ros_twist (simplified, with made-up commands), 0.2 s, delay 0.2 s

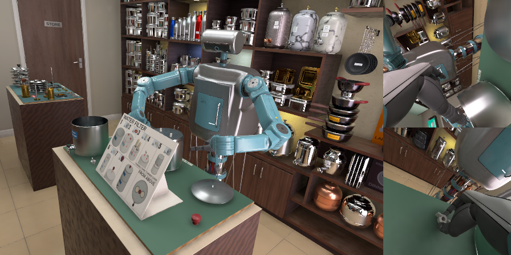R 366 -173 27, -2 -6 -100, -93 38 0, 10, tips 15 29 124, 15 63 125, 7 44 67. L 392 239 195, 14 -92 -37, 99 14 3, 71, tips 16 12 123, 15 -105 124, 6 -44 74. Base. Camera 1108 942 632, -64 -69 -34, -75 66 7

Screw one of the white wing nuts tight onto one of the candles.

right_twist: {linear: {x: 0.000, y: 0.000, z: 0.040}, angular: {x: 0.00, y: 0.00, z: 0.00}}
right_gripper: {position: 0.000}
right_thumb: {thumb_x: 0.000, thumb_y: 0.000, thumb_z: 0.000}
right_index: {index_x: 0.000, index_y: 0.000, index_z: 0.000}
right_middle: {middle_x: 0.000, middle_y: 0.000, middle_z: 0.000}
left_twist: {linear: {x: 0.000, y: 0.000, z: 0.000}, angular: {x: 0.00, y: 0.00, z: 0.00}}
left_gripper: {position: 0.071}
left_thumb: {thumb_x: 0.000, thumb_y: 0.000, thumb_z: 0.000}
left_index: {index_x: 0.000, index_y: 0.000, index_z: 0.000}
left_middle: {middle_x: 0.000, middle_y: 0.000, middle_z: 0.000}
cmd_vel: {linear: {x: 0.000, y: 0.000}, angular: {z: 0.00}}
